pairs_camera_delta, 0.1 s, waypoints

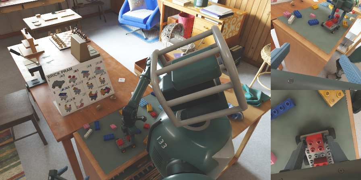R -32 277 1223, 0 77 63, 49 55 -67, 49. L -273 386 959, 37 -18 91, 91 25 -32, 110. Base. Camera 1055, -1 -77 -64

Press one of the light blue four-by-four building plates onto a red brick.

R: position x=+0 y=-1 z=+0 rotation rx=+0.2 ry=+0.4 rz=-0.3 grip=+26 | base forward=+0 left=+0 turn_left=+0.0
